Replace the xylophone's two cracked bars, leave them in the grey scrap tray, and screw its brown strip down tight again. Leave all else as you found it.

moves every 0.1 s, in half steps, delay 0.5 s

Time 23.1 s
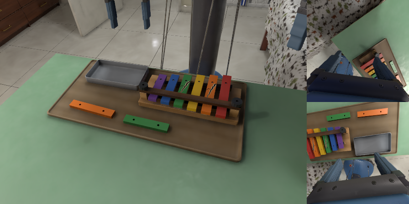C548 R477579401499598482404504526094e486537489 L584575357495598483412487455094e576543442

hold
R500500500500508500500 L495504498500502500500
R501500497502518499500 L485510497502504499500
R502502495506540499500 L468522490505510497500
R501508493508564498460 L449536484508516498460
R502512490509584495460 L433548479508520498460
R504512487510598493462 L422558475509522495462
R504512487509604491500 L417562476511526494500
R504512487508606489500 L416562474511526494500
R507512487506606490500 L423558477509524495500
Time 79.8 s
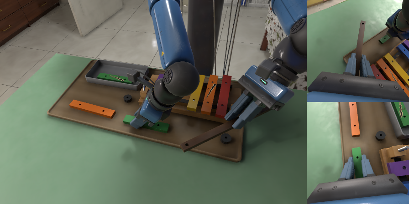C548 R478626347445582518532500595025e501547410 L539606326443578473457500590017e593561420

R513438507500480500500
R525436514500462500500
R537448519501446502500
R544462520501438502500
R546474519500436500500
R548484518500434500500
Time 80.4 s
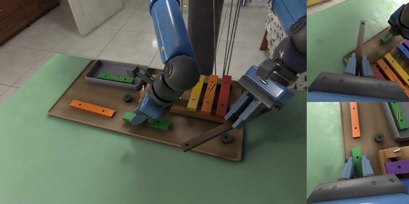C548 R478621347445582517530500596025e501550414 L539606326443578473457500590017e593561420

R548488518501434502500
R549492520498436501500
R549494520500436500500
R551498521500436500500
R551500521500436500500
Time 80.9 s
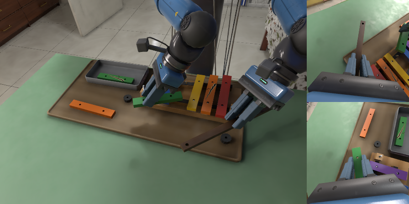C548 R488608352444582489481500598025e502561436 L539606326443578473457500590017e593561420

R547508521500442500500
R543516518499448498500
R532522513499462498500
R516524510500480500500
R506518503500492500500
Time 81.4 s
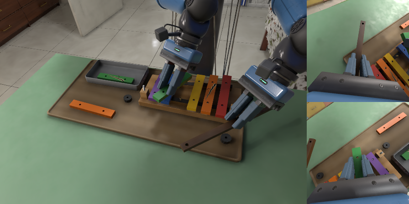C548 R502606357460582458427500569025e498566456 L539606326443578473457500590017e593561420

hold
hold
hold
R500506500
R500514500
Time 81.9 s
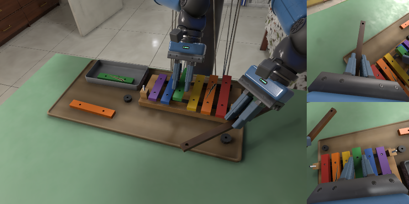C548 R512610361480582446406500534025e494567467 L539606326443578473457500590017e593561420

R499516498
R499514498
R500512500
R501510502
R501506502
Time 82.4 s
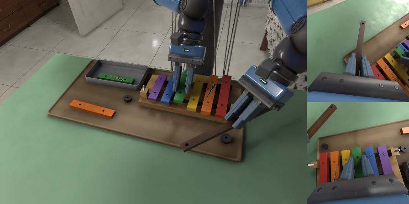C548 R512613361481582446406500533025e494567467 L539606326443578473457500590017e593561420

hold
hold
R500500500502500499510
R500500500502500499505
hold
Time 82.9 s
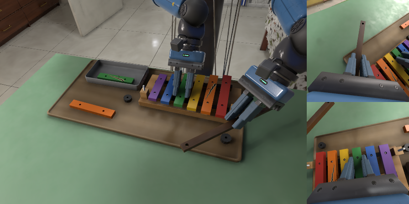C548 R512616361481582445406500533025e494567467 L539606326443578473457500590017e593561420

hold
hold
hold
R498498501
R498486501
R504474500
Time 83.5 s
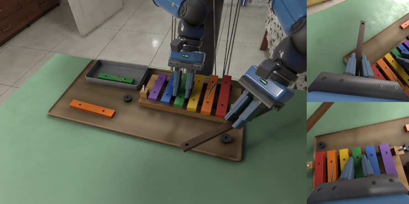C548 R512616361481582446406500533025e494567467 L539606326443578473457500590017e593561420

R534464500496500502500
R564464501495500503500
R581474500493500504500
R586488500492500502500
R564502501494500501500
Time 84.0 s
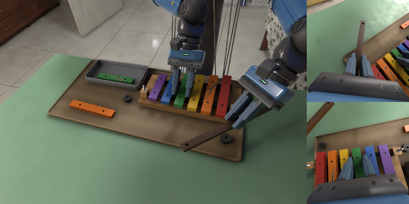C548 R512614361481582446406500533030e494567467 L539606326443578473457500590017e593561420

R534510500
R513510502
R503502501500500500500
hold
hold
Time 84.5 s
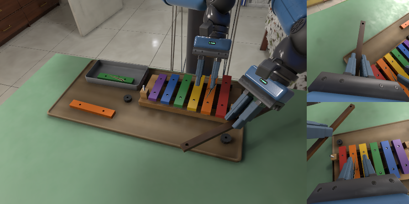C548 R531608361479578441406500533030e497567462 L539606326443578473457500590017e592561420

R500508500
R500516500
R499520498
R499520498
R500518500
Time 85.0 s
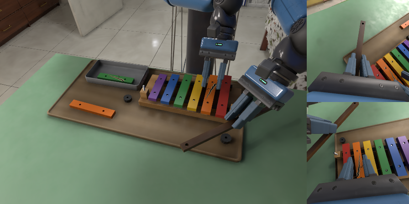C548 R533609361479578441406500533030e499567460 L539606326443578473457500590017e593561420

R501516502497500499489
hold
R500502500500500500500
hold
hold
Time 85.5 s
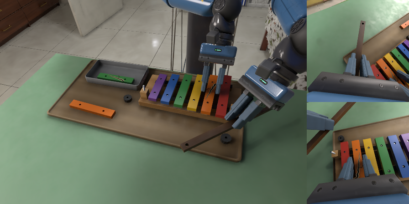C548 R533614361479578441406500533030e499567460 L539606326443578473457500590017e593561420

hold
R498500501500500500492
hold
hold
hold
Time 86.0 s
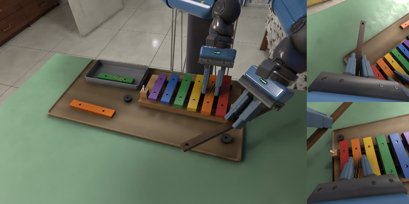C548 R533616361479578440406500533025e499567460 L539606326443578473457500590017e593561420

R500488500
R498476501
R488460506500508500500
R471450518500518500500
R441456533500532500500
R414470547501548502500
R403484553501556502500
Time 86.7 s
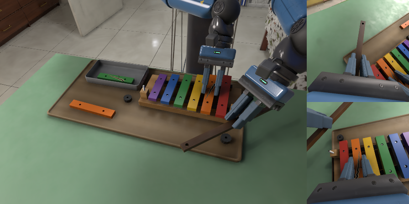C548 R533615361479577440406500533025e498567461 L539606326443578473457500590017e593561420

R401496556500558500500
R399504557500558500500
R400508559501558502500
R402510558501558502500
R403512560501558502500
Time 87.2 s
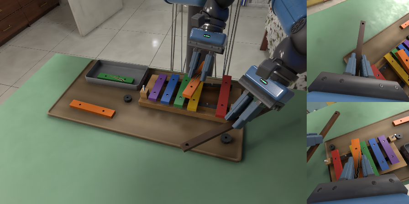C548 R521604368466578447416500554025e496567464 L539606326443578473457500590017e593561420

R404516559501558502500
R406518558500556500500
R407518560500556500500
R410520561501556502500
R420522553501550502500
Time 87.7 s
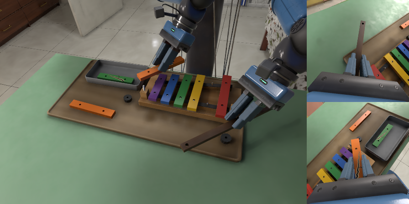C548 R494605383444578472456500590025e492567471 L539606326443578473457500590017e593561420

R435522543501540502500
R458520527501526502500
R478518514498514501500
R491510505498506501500
R498504501500502500500
